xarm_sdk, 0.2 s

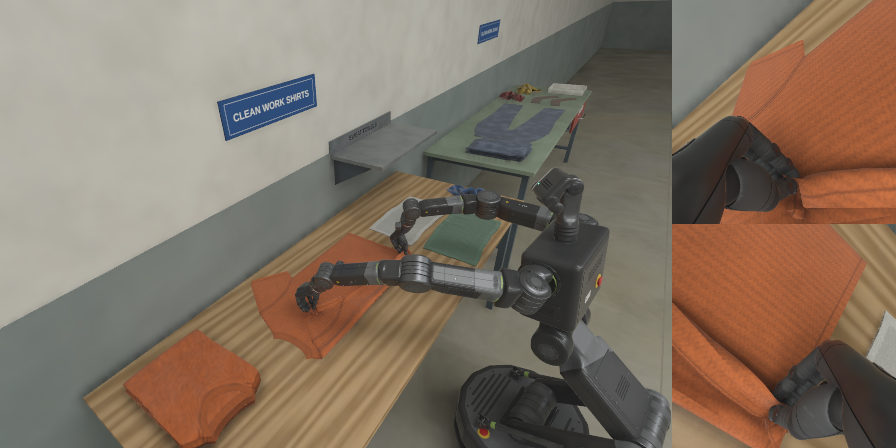R 625 45 35, -39 -6 -92, 91 13 -39, 0, tips 15 38 125, 21 52 126, 4 52 125, -13 47 122, -27 49 110. L 678 544 38, -3 0 -100, -99 -14 3, 0, tips 14 -42 125, 22 -51 126, 3 -50 126, -12 -46 122, -27 -49 109. Base. Camera -169 1178 1045, 62 -58 -53, -70 -71 -5
right.set_servo_cartesian([625.1, 44.6, 34.6, -157.1, 0.0, 98.3])
right.set_gripper_position(0)
right.move_thumb(14.9, 38.0, 125.1)
right.move_index(21.0, 52.2, 126.0)
right.move_middle(3.7, 51.5, 125.4)
right.move_ring(-12.9, 47.0, 121.9)
right.move_little(-27.1, 48.5, 109.6)
left.set_servo_cartesian([678.0, 544.1, 37.5, 178.1, 0.1, -81.7])
left.set_gripper_position(0)
left.move_thumb(14.1, -41.6, 124.7)
left.move_index(21.7, -51.2, 125.9)
left.move_middle(3.4, -50.3, 125.5)
left.move_ring(-12.5, -46.5, 122.0)
left.move_little(-27.3, -48.6, 109.4)
base.move(0.0, 0.0, 0.0)

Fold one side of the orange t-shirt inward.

right.set_servo_cartesian([632.0, 45.3, 34.2, -158.0, 0.1, 98.3])
right.move_thumb(15.9, 52.0, 120.5)
right.move_index(20.3, 44.7, 123.4)
right.move_middle(4.2, 48.8, 123.9)
right.move_little(-27.1, 49.4, 109.6)
left.set_servo_cartesian([678.0, 544.0, 37.6, 178.2, 0.1, -81.6])
left.move_thumb(20.4, -80.5, 102.7)
left.move_index(18.4, -27.5, 113.7)
left.move_middle(4.9, -39.5, 119.9)
left.move_ring(-12.5, -46.4, 121.9)
left.move_little(-28.0, -48.9, 109.4)
